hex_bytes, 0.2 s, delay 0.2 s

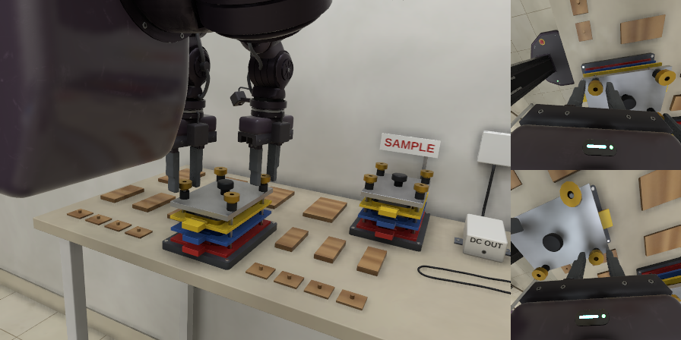R 30 231 763, 0 100 0, 66 0 75, 38. L -116 232 700, 0 100 0, 66 0 75, 38. Base. Camera 354, 2 28 96, 100 -6 0

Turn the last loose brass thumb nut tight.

7FC8018097FC802279A717FB7FC8087F9800280A72800800800
